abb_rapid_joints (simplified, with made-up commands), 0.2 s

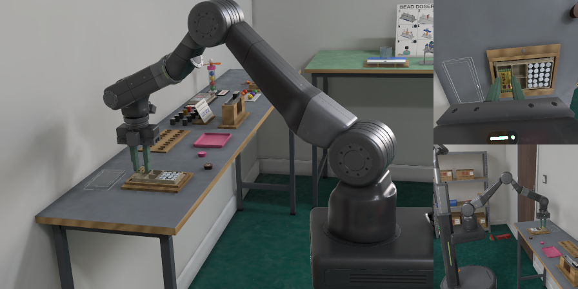R joints 23 59 56 -2 65 -103, 635 -319 45, -1 -3 -100, -99 16 0, 23. Torso joints 414. Base. Camera 191 1225 622, 14 -94 -31, -99 -13 -5
MoveAbsJ [22.7,58.6,55.5,-1.9,65.4,-102.7], v10, fine, tool0;
g_MoveTo 22.9;
Set_torso [413.7];
Set_base [0.0,0.0,0.0];

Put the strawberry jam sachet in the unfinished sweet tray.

MoveAbsJ [22.6,59.0,55.9,-2.4,64.7,-103.3], v40, fine, tool0;
g_MoveTo 22.7;
